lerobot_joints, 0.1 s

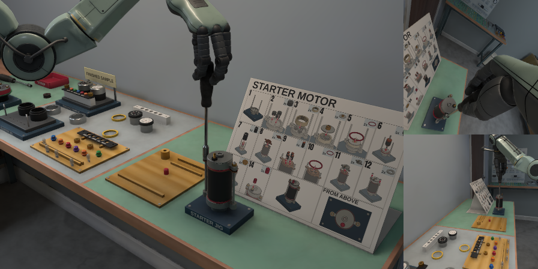R joints -24 35 95 -37 -111 52, 683 147 331, 0 0 -100, 67 -74 0, 24, tips 16 41 150, 27 77 150, 6 91 150, -16 63 143. Torso joints 829. Base. Camera 764 -689 580, -10 90 -42, 99 11 -1
{"j1.pos": -23.9, "j2.pos": 35.0, "j3.pos": 94.5, "j4.pos": -37.5, "j5.pos": -111.0, "j6.pos": 51.9, "grip.pos": 21, "thumb_x.pos": 15.7, "thumb_y.pos": 41.1, "thumb_z.pos": 149.8, "index_x.pos": 27.0, "index_y.pos": 76.9, "index_z.pos": 149.8, "middle_x.pos": 5.5, "middle_y.pos": 91.0, "middle_z.pos": 150.4, "ring_x.pos": -15.7, "ring_y.pos": 62.6, "ring_z.pos": 143.4, "t1.pos": 829.1, "forward.pos": 0.0, "left.pos": 0.0, "turn_left.pos": 0.0}

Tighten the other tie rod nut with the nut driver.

{"j1.pos": -23.8, "j2.pos": 35.0, "j3.pos": 94.5, "j4.pos": -37.4, "j5.pos": -111.0, "j6.pos": 51.9, "grip.pos": 26, "thumb_x.pos": 15.3, "thumb_y.pos": 35.4, "thumb_z.pos": 149.7, "index_x.pos": 26.5, "index_y.pos": 79.8, "index_z.pos": 149.2, "middle_x.pos": 6.1, "middle_y.pos": 90.5, "middle_z.pos": 149.4, "ring_x.pos": -15.4, "ring_y.pos": 61.6, "ring_z.pos": 143.5, "t1.pos": 829.0, "forward.pos": 0.1, "left.pos": 0.0, "turn_left.pos": 0.0}
